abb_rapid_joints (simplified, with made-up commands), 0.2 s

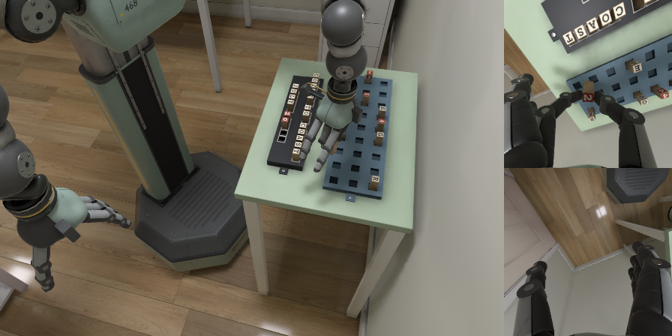R joints -6 126 -6 120 -60 24 37, 391 -467 233, 0 0 -100, 0 100 0, 126, tips 0 -75 145, 23 74 147, 0 74 147, -23 74 147. L joints 99 13 -113 80 -71 12 59, 583 67 105, 0 0 -100, 14 99 0, 13, tips 0 16 144, 23 -85 141, 0 -14 146, -23 -89 140. Torso joints 758. Base. Camera 811 -484 803, -40 44 -81, 80 59 -7
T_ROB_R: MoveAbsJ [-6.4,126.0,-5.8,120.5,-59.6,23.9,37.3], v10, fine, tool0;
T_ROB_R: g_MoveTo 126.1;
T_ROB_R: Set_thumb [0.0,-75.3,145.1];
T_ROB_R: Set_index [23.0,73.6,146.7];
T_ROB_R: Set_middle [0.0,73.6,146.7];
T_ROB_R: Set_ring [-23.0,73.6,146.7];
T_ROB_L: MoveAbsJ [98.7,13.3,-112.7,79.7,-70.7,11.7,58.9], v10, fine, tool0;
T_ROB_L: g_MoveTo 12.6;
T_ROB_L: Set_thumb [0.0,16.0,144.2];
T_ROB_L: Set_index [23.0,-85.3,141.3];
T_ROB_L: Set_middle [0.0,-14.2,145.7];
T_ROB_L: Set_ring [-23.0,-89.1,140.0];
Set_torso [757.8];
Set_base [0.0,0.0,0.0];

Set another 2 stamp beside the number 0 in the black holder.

T_ROB_R: MoveAbsJ [-6.5,126.0,-5.8,120.5,-59.5,23.9,37.3], v10, fine, tool0;
T_ROB_L: MoveAbsJ [100.3,17.5,-113.1,91.5,-69.5,9.1,50.4], v300, fine, tool0;
T_ROB_L: g_MoveTo 0.5;
T_ROB_L: Set_thumb [0.0,8.5,141.5];
T_ROB_L: Set_index [23.0,-79.2,144.8];
T_ROB_L: Set_middle [0.0,-3.2,141.1];
T_ROB_L: Set_ring [-23.0,-90.0,139.5];
Set_base [0.0,-0.1,0.0];
